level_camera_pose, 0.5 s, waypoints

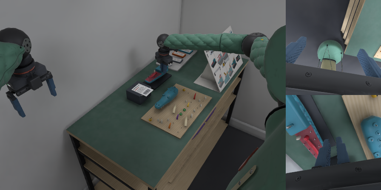R 101 878 1271, 0 100 1, 62 1 -78, 14. L -359 507 577, 0 100 0, 58 0 81, 110. Base. Camera 1007, -2 65 76, 100 4 0
R525719568500600501562501422014 L410627394500600500558500581110 B500500500

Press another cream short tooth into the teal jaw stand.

R551727531500600501594500465014
